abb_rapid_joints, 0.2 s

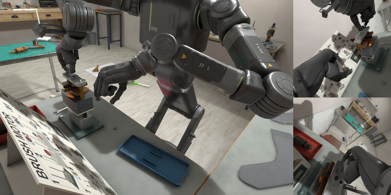R joints 102 15 -108 92 92 -111 165, 443 -118 1027, 0 0 -100, -3 -100 0, 4, tips 18 32 106, 18 59 108, 7 45 63, -10 43 56, -22 41 51. L joints 46 51 -53 128 40 -59 34, 438 105 1017, 25 -18 -95, -78 55 -31, 15, tips 15 -26 124, 15 -68 125, 7 -44 74, -10 -40 66, -21 -39 60. Torso joints 358. Base. Camera 694 490 1303, -64 -56 -52, -69 72 6
T_ROB_R: MoveAbsJ [102.1,15.1,-108.2,91.8,92.0,-110.6,164.9], vmax, fine, tool0;
T_ROB_R: g_MoveTo 4.3;
T_ROB_R: Set_thumb [17.7,32.5,105.9];
T_ROB_R: Set_index [18.1,58.9,108.3];
T_ROB_R: Set_middle [6.6,44.7,63.5];
T_ROB_R: Set_ring [-10.1,42.8,56.4];
T_ROB_R: Set_little [-22.2,41.2,51.4];
T_ROB_L: MoveAbsJ [45.9,50.5,-52.5,128.4,39.9,-59.0,34.4], vmax, fine, tool0;
T_ROB_L: g_MoveTo 14.8;
T_ROB_L: Set_thumb [14.7,-26.0,124.1];
T_ROB_L: Set_index [14.8,-67.8,125.1];
T_ROB_L: Set_middle [6.6,-43.7,74.2];
T_ROB_L: Set_ring [-9.9,-39.8,66.3];
T_ROB_L: Set_little [-21.0,-38.9,59.9];
Set_torso [357.7];
Set_base [0.0,0.0,0.0];

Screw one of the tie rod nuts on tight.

T_ROB_R: MoveAbsJ [104.9,19.4,-110.3,103.9,80.2,-103.4,147.1], vmax, fine, tool0;
T_ROB_R: g_MoveTo 8.4;
T_ROB_R: Set_thumb [17.8,30.0,106.5];
T_ROB_R: Set_index [17.5,63.3,107.3];
T_ROB_R: Set_middle [6.6,44.7,69.4];
T_ROB_R: Set_ring [-10.1,40.8,62.4];
T_ROB_R: Set_little [-22.2,40.2,54.4];
T_ROB_L: MoveAbsJ [45.8,50.5,-52.6,128.4,39.7,-58.9,34.4], vmax, fine, tool0;
T_ROB_L: Set_thumb [14.9,-26.3,124.1];
T_ROB_L: Set_index [15.2,-66.7,125.1];
T_ROB_L: Set_middle [6.5,-43.9,74.4];
T_ROB_L: Set_ring [-10.0,-39.8,66.3];
T_ROB_L: Set_little [-21.4,-39.4,59.1];
Set_torso [358.7];
Set_base [0.1,0.0,0.0];
